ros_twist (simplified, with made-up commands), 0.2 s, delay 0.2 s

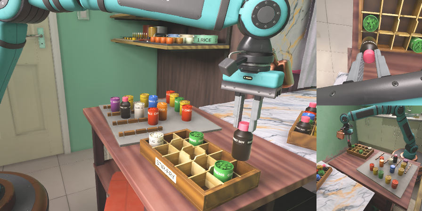R 724 -562 157, 0 0 -100, -37 93 0, 23. Camera 332 -891 347, 44 84 -31, 89 -46 2

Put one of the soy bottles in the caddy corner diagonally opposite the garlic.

twist: {linear: {x: 0.000, y: -0.001, z: -0.139}, angular: {x: 0.00, y: 0.00, z: -0.08}}
gripper: {position: 0.018}
